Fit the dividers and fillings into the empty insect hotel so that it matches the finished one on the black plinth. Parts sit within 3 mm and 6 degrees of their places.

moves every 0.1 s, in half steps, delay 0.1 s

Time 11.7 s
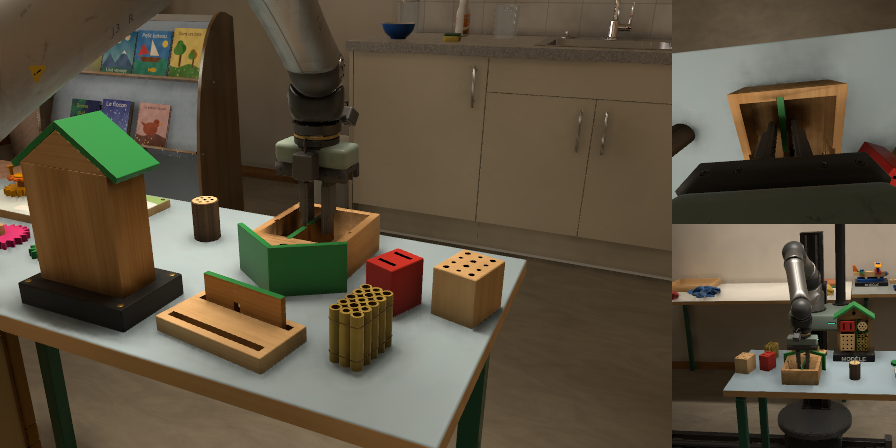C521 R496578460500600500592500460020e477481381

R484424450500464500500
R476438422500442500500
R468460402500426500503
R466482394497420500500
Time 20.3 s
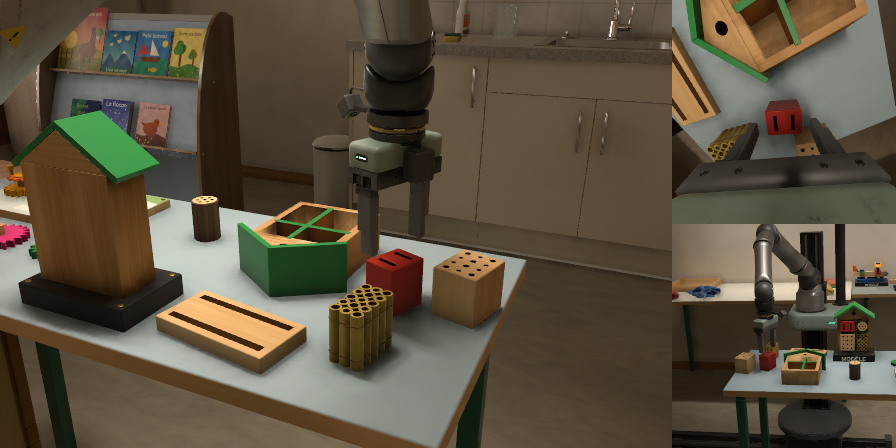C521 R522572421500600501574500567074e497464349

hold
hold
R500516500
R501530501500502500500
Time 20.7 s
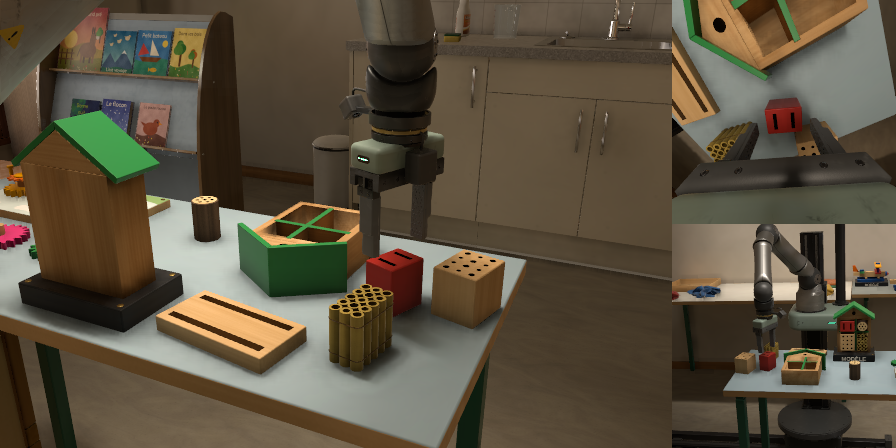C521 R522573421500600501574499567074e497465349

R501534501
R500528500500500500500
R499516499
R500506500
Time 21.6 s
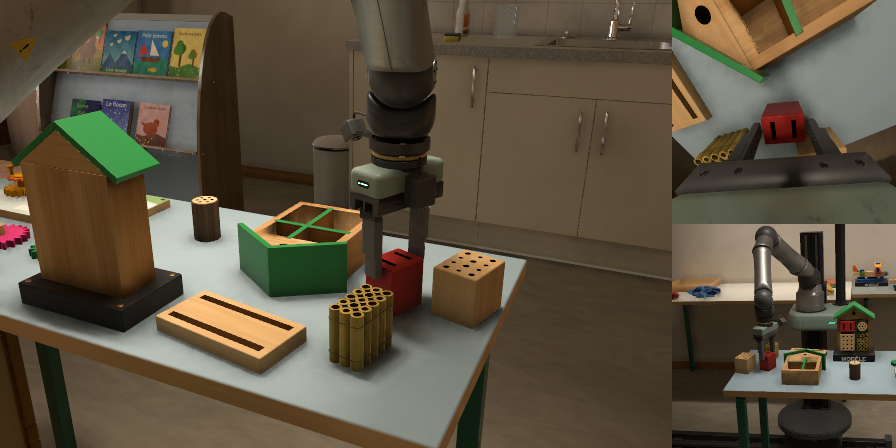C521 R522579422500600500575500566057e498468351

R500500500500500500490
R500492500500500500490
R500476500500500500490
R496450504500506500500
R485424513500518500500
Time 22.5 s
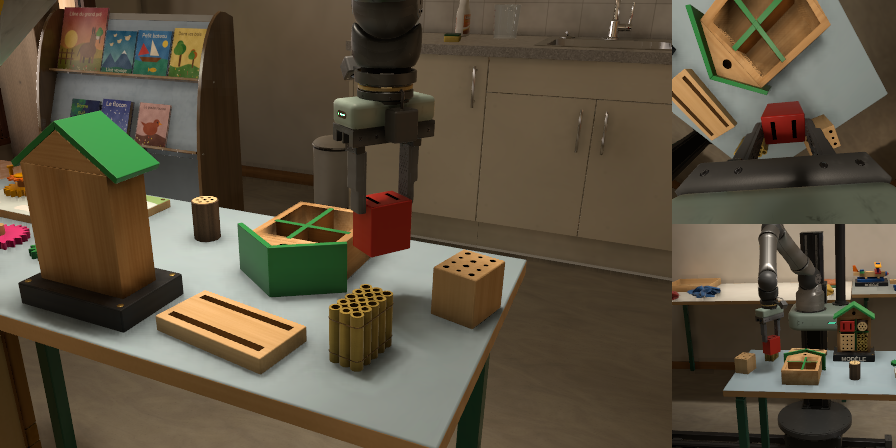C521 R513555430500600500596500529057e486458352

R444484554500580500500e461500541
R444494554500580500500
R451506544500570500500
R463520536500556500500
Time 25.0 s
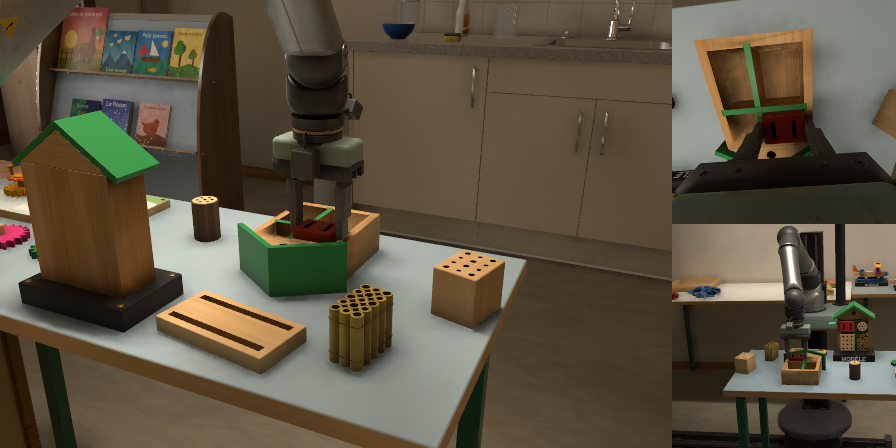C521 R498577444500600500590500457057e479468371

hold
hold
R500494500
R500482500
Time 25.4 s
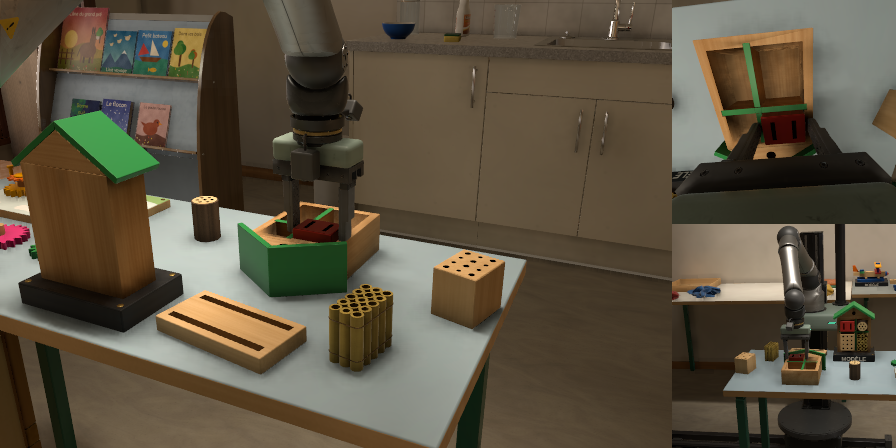C521 R498577444500600500590500457067e479468371

R506472497500502500500
R516468491500504500500
R538476479500506500500
R563488465500510500500
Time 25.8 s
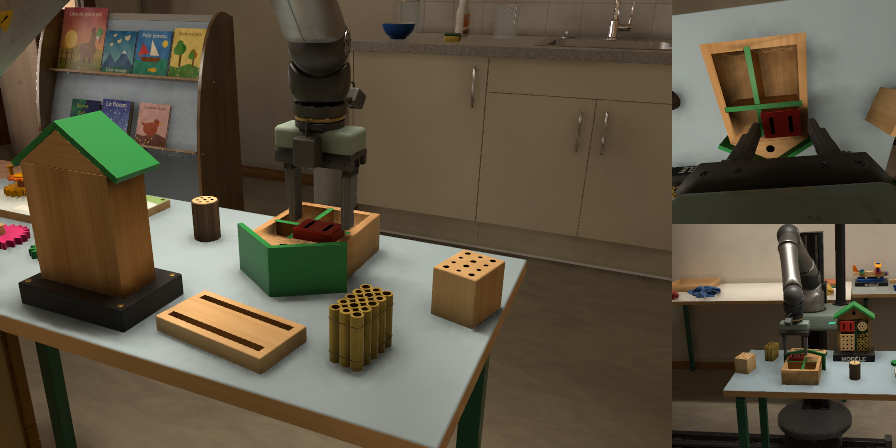C521 R500571443500600500589500455067e479465368

R582498453500514500506
R590500448500514500500e540502467
R595500447500514500500e543506467
R596500445500516500500e540508469
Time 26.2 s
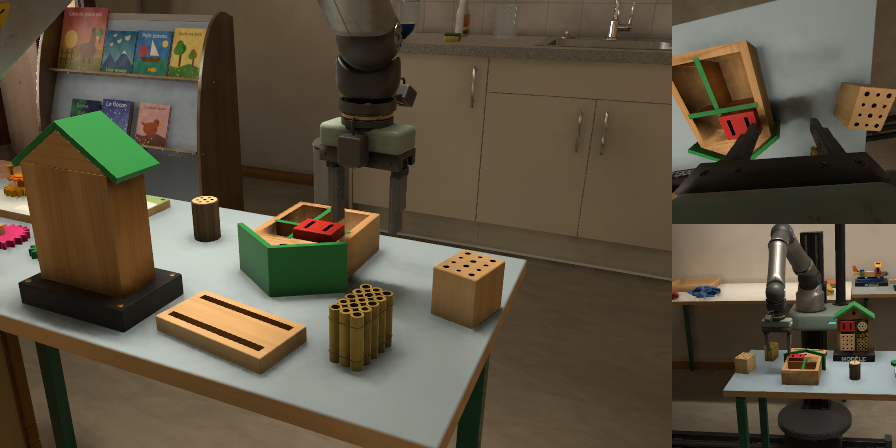C521 R518570432500600500584500446073e487465361

R593500445500516500500
R589502449500516500500
R576504458500512500500
R551508470500508500500
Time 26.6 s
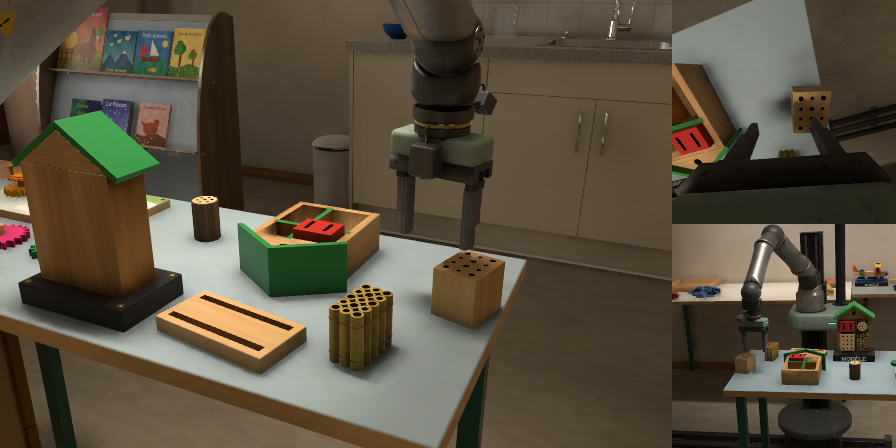C521 R538570421500600500577500436073e495468355

R526508484
R509504495
hold
hold
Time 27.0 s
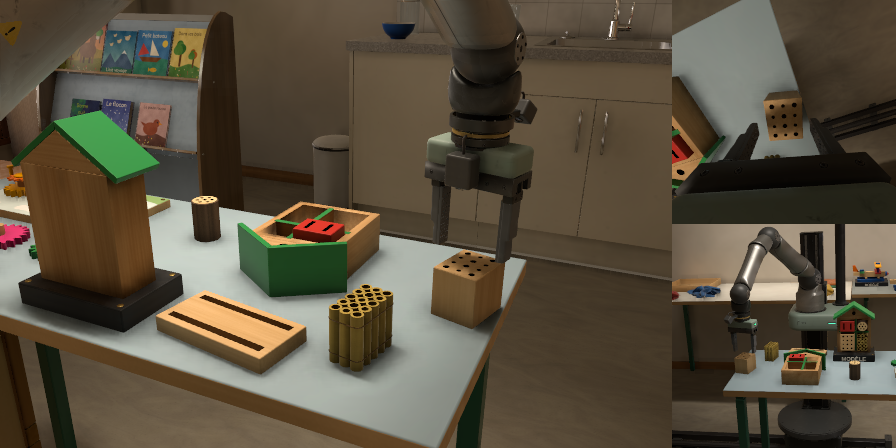C521 R544572418500600500576500435073e497469354

R500514500
R500530500
R500534500
R500528500499502499500
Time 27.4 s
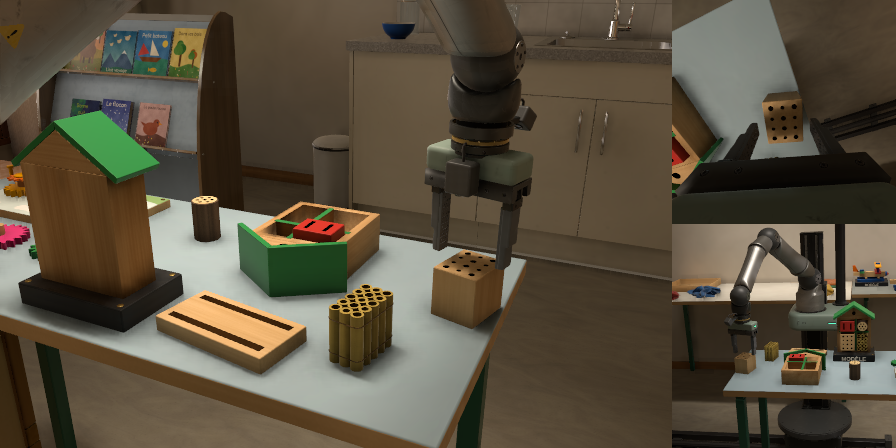C521 R544576418500600500576500435073e498471355

R500516500
R500506500500500500500
hold
R500500500
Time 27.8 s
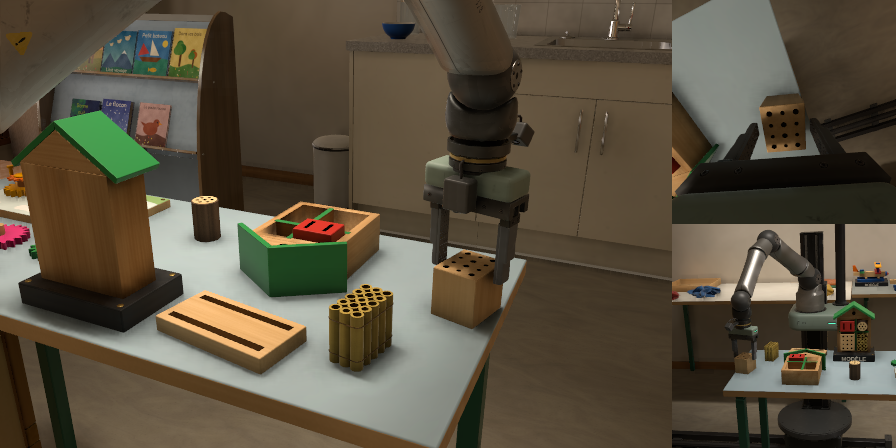C521 R544579418500600500575500434073e498472356

R499500501500500500460
R500500500500500500460
R500500500500500500460
R500500500500500500490
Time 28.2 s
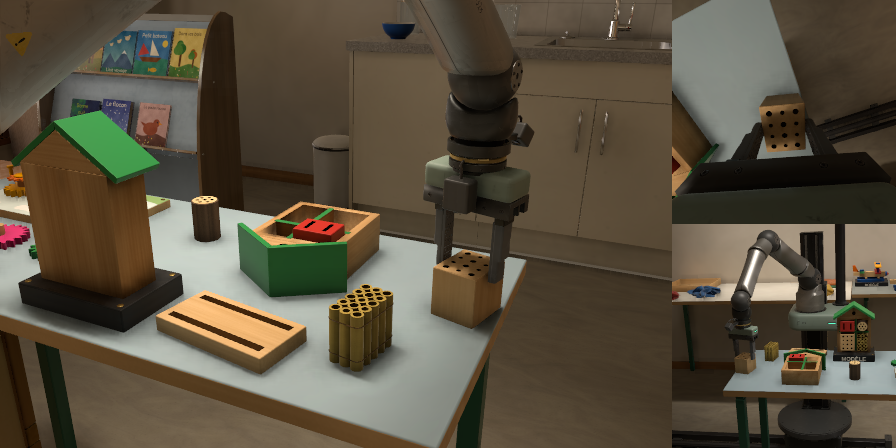C521 R544579418500600500575500434058e498472356

R500498500500500500490
R500486500500500500490
R499470501
R492446510500498500500
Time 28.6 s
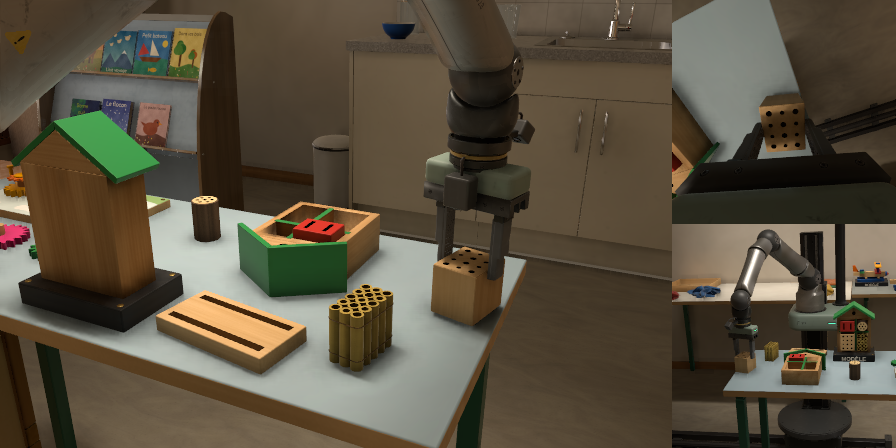C521 R544576418500600500575500434058e497471356

R480426523500496500500
R458420546500492500500
R440430565500488500500
R428454579500486500500
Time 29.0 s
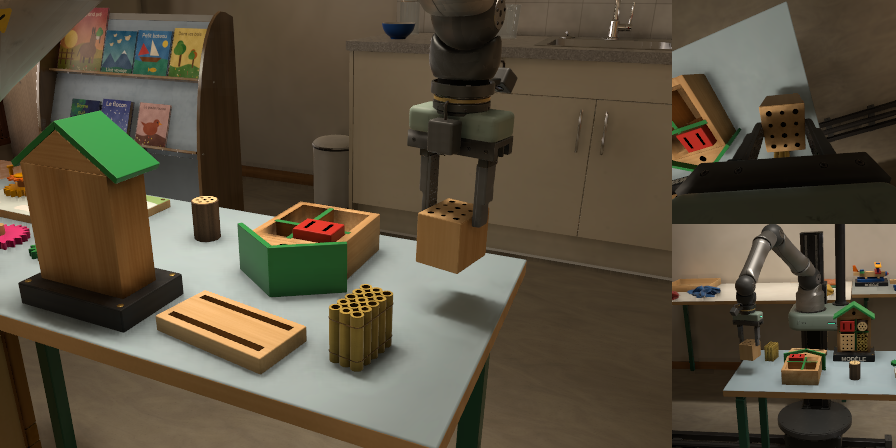C521 R535560427500600500579500439058e490465357

R424478583500486500500
R424494583500484500500e478518544
R424498583500484500500e479524546
R425500581500486500500
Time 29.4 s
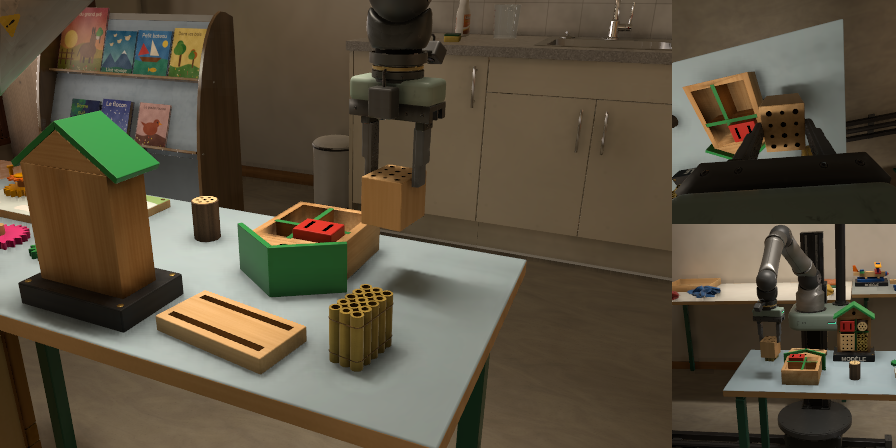C521 R516557448500600500586500449058e484469367

R427502577500486500500
R443500560500488500500
R463500539503492500500
R482510519
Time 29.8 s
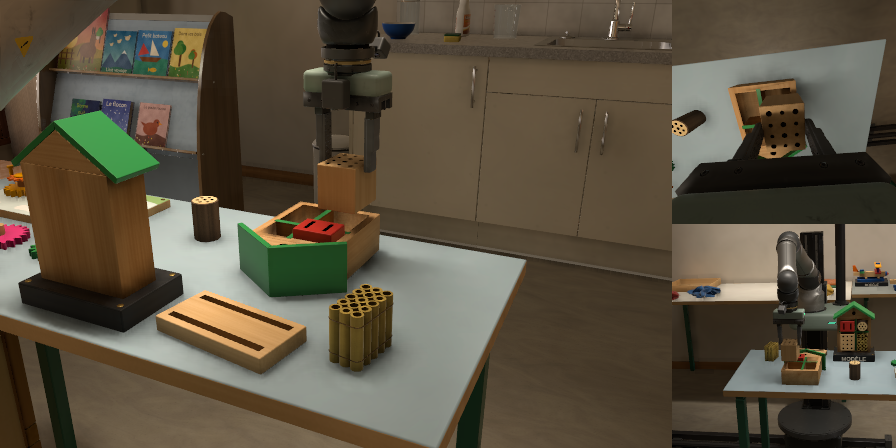C521 R505558459500600500590500456058e479474376

R495514507
R500510500
hold
R500500500
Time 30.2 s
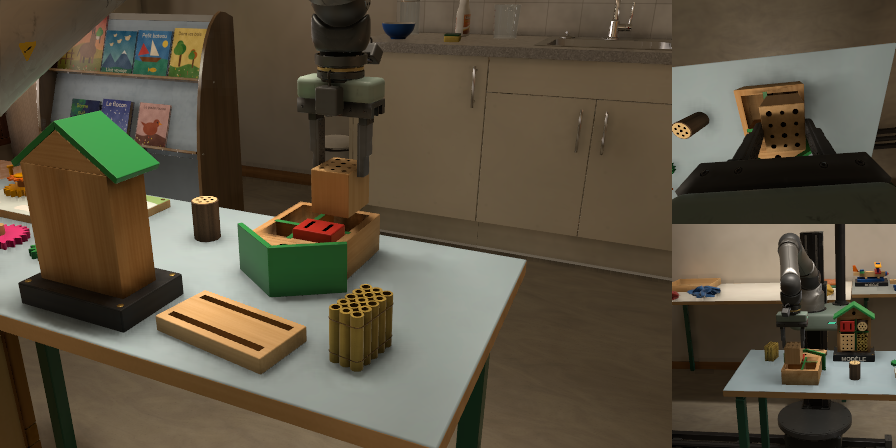C521 R505560460500600500590500456058e479475376

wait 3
R500508500
R499518499
R499526499
R500530500
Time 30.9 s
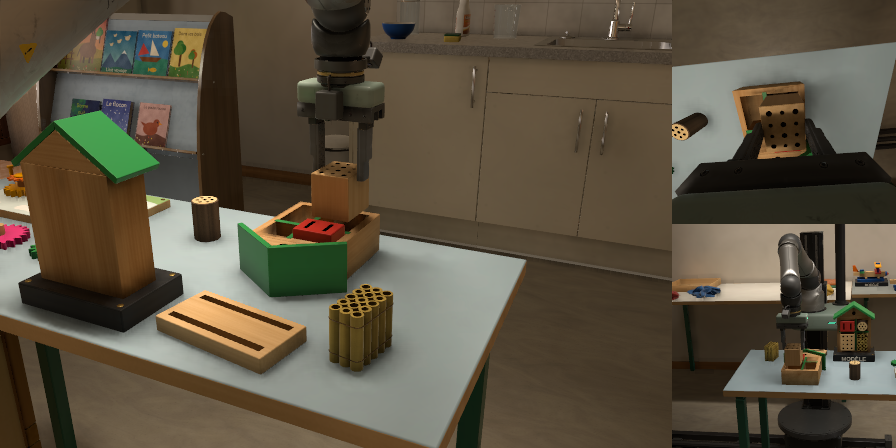C521 R505562459500600501590500456058e480476377

R500540500
R500546500
R500546500
R500538500
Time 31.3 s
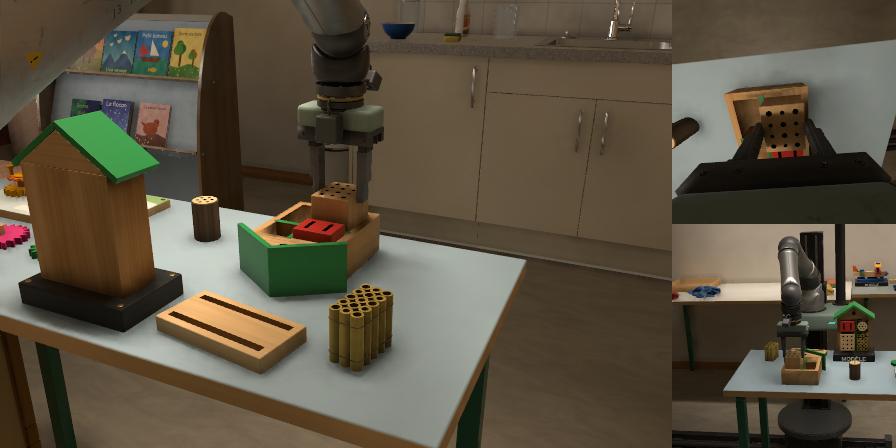C521 R505573459500600500590500456058e481480379

R500526500
R500514500
hold
hold
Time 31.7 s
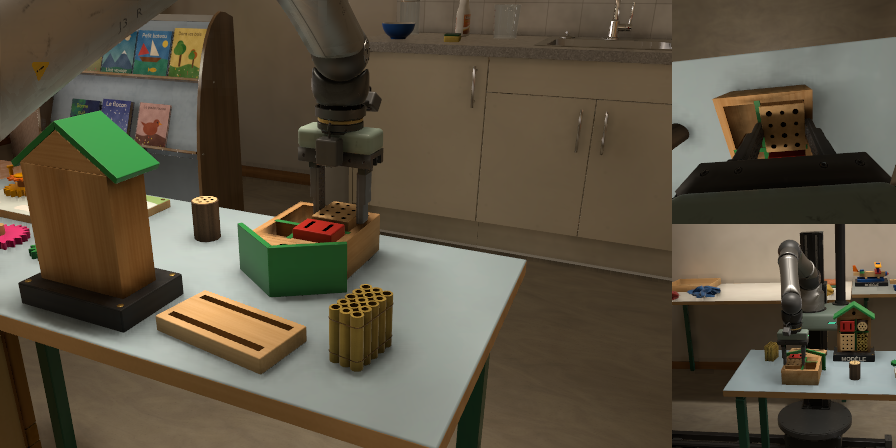C521 R505577459500600500590500456058e481482380

R501502499500500500510
hold
hold
hold
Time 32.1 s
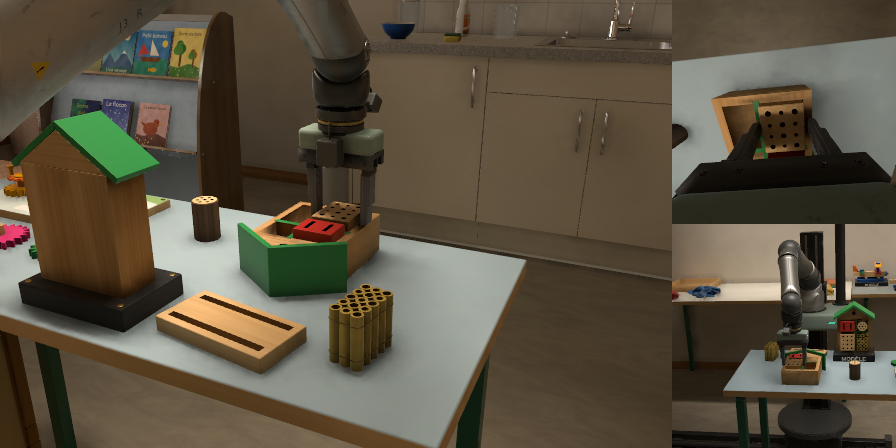C521 R505577459500600500590500456068e481482380

R499490501
R499476501
R501464489500492500500
R504460469500480500500
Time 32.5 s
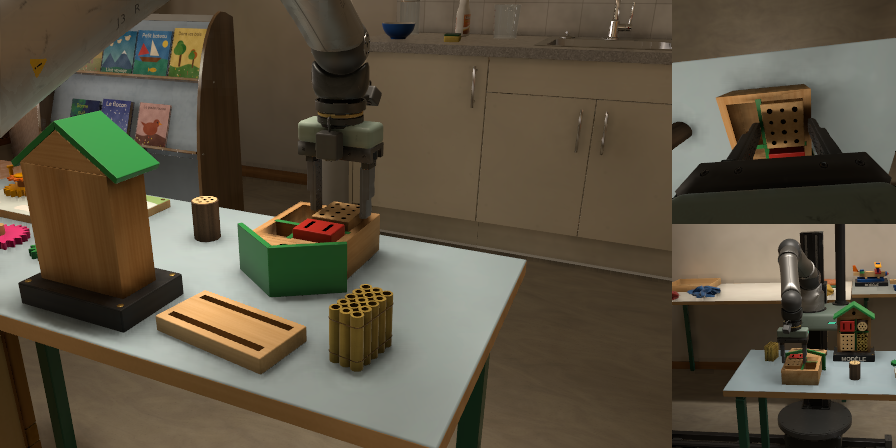C521 R505572459500600500591500458068e481479378

R506468438500464500520
R507486407499444501500
R509496384499430501500e530436414
R509500376500424500500e530440405
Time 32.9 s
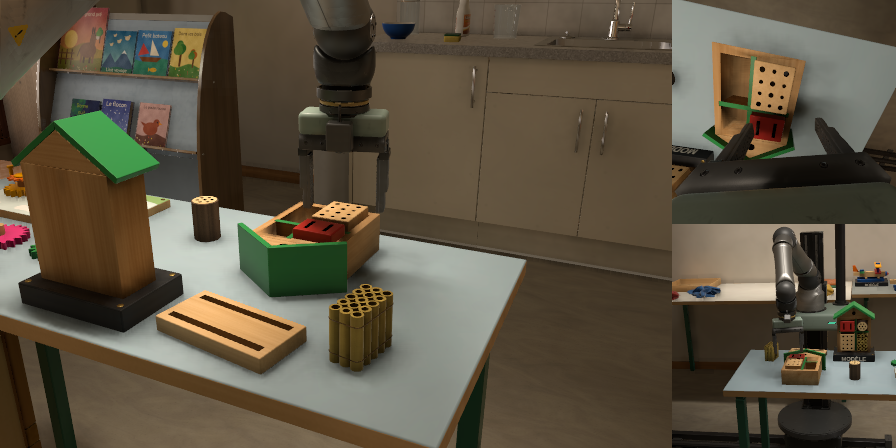C521 R507568440500600500600500496088e485466364

R509500373500422500500
R510500374500422500500
R512500376499424501500
R510502377497426500500
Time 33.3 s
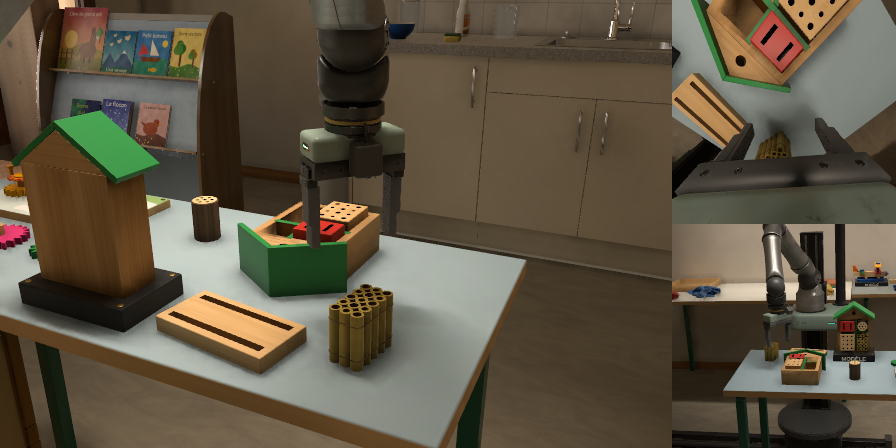C521 R509568409500600500581500558088e489455343

R506508397499438499500
R505518428500456500500
R503520459499474501500
hold
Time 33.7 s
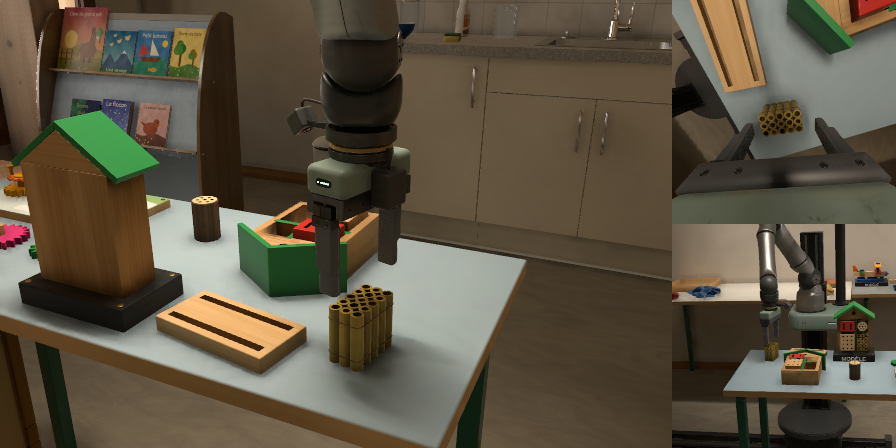C521 R510571395500600500561500579088e490451332

hold
R500500500
R500500500500500500500
R500508500500498500500
R503522500500496500500
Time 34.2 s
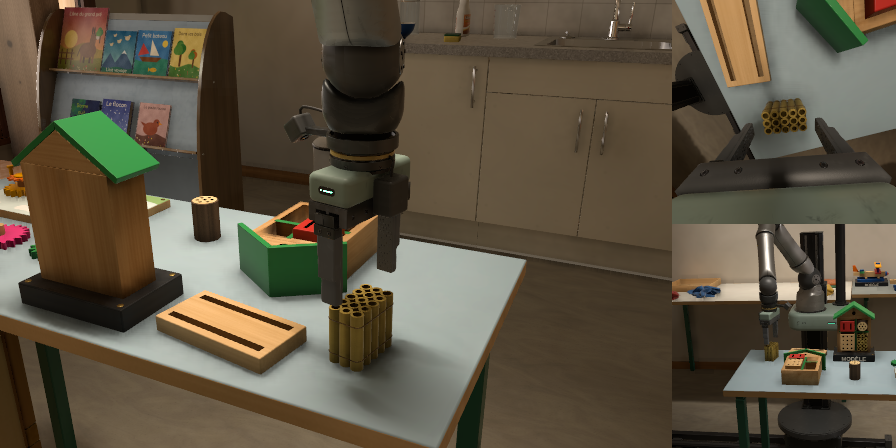C521 R510572395500600500561500580088e490451332

R503532500500496500500
R503532500
R500524500
hold
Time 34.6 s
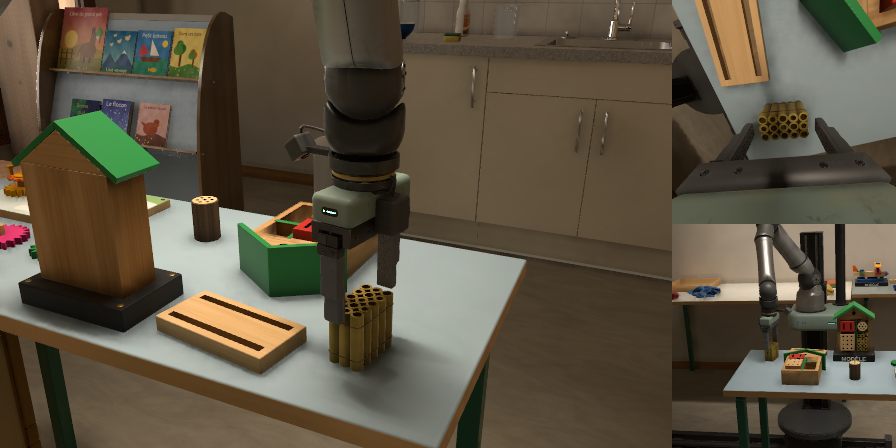C521 R511578395500600500559500581088e493454335

hold
hold
R500500500500500500460
R500500500500500500460
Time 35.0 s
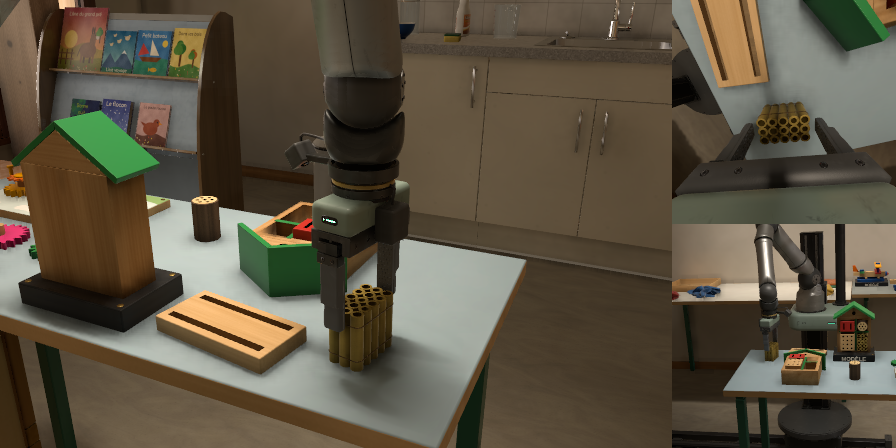C521 R511579395500600500559500581071e493454335

R500500500500500500460
R500500500500500500490
R500492500500500500490
R500480500500500500490
R498458507
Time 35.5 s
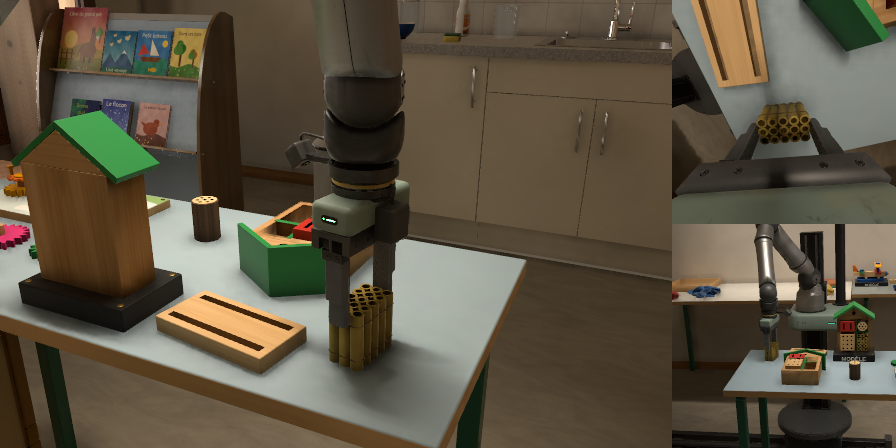C521 R511577395500600500559500581071e492453334

R493432522500498500500
R488420549500496500500e480482496
R480424580500494500500e489498518
R475446601500492500500
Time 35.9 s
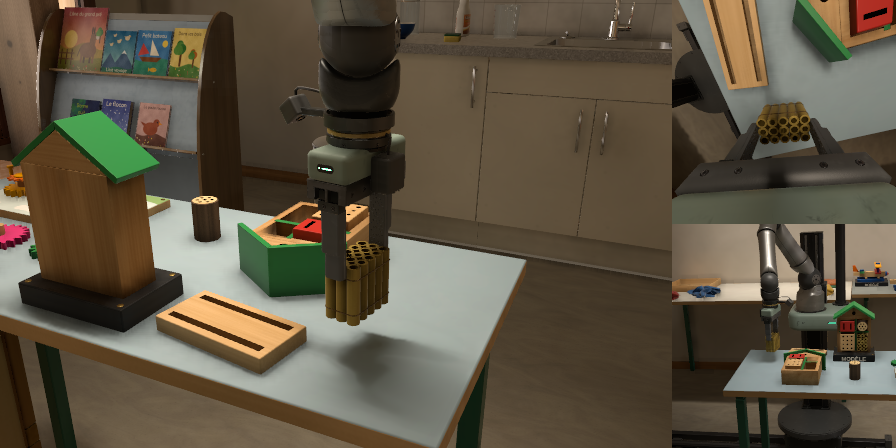C521 R509563403500600500557500582071e488450334

R469472612500492500500
R469490615500492500500
R469498615500492500500
R469500615500492500500
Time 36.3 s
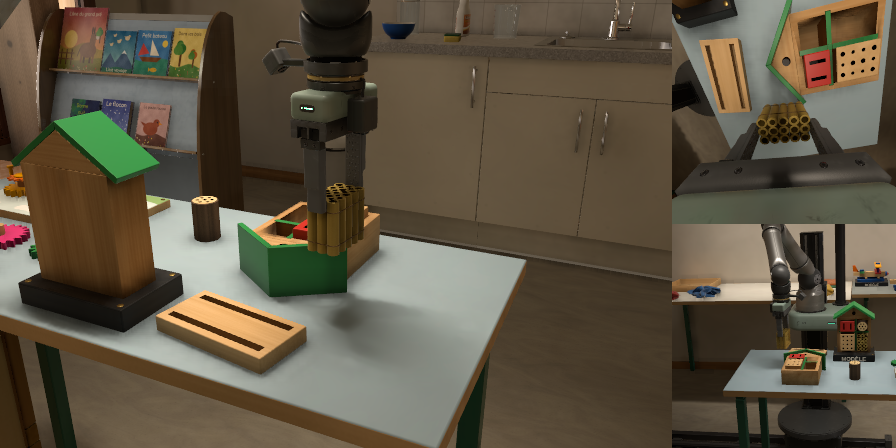C521 R501557430500600499551501586071e489459350

R472502615501492499500
R470502613503492500500
R469500612503492500500
R475500598501494499500
